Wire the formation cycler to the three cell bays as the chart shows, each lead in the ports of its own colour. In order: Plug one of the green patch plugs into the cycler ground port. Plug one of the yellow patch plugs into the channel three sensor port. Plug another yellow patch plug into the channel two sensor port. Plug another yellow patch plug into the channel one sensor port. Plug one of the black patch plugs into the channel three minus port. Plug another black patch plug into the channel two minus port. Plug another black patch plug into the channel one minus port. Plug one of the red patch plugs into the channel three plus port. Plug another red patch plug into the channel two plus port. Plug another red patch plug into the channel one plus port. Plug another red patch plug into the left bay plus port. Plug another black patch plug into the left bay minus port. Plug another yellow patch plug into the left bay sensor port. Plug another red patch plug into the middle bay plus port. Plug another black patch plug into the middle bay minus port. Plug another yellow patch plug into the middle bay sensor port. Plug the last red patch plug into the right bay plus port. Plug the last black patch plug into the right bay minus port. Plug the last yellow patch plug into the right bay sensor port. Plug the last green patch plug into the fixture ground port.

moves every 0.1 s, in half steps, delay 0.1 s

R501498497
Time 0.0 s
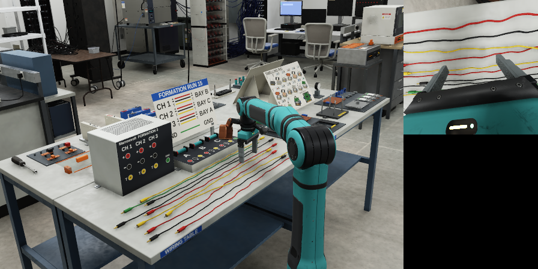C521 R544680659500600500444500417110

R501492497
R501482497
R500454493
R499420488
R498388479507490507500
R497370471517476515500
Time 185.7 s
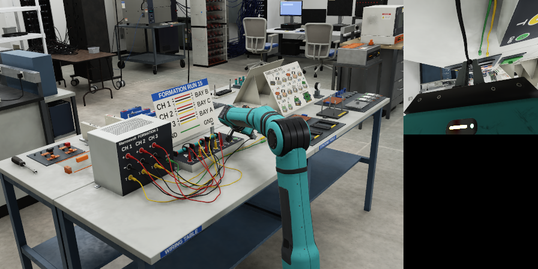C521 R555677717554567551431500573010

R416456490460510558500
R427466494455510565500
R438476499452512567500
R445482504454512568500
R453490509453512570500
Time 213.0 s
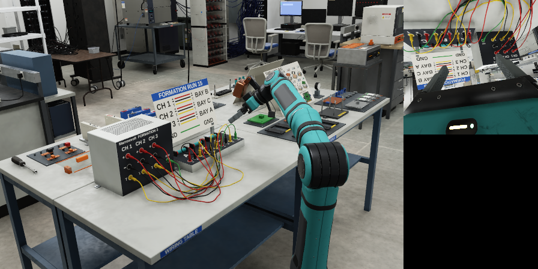C521 R529630651429564530462500408110

hold
hold
hold
hold
hold
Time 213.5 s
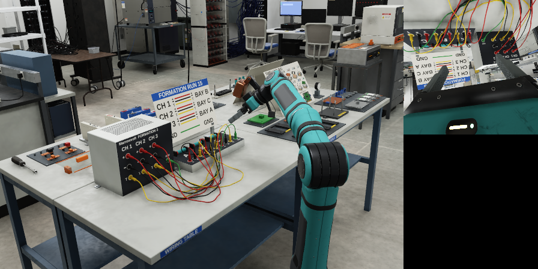C521 R529630651429564530462500408110

done
